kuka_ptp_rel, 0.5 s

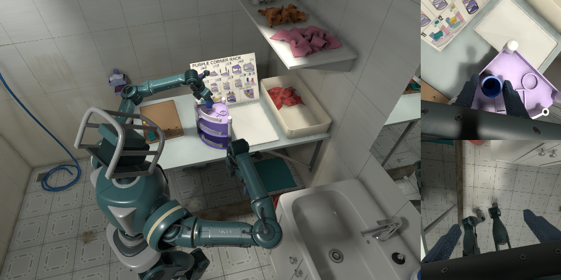R joints 107 52 -84 116 -72 102 -103, 381 -202 227, 0 0 -100, -18 -98 0, 110. L joints 108 41 -93 79 -93 81 39, 614 249 256, 43 0 -90, 0 -100 1, 42. Torso joints 391. Base. Camera -70 -630 1165, 41 54 -74, 75 -66 -6

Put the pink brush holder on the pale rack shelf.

R: PTP_REL {A1 -0.11, A2 -0.19, A3 -0.11, A4 0.05, A5 -0.15, A6 -0.13, A7 0.18}
L: PTP_REL {A1 4.44, A2 2.37, A3 0.30, A4 0.51, A5 2.81, A6 3.70, A7 -2.16}
SET_torso({t1 1.5})
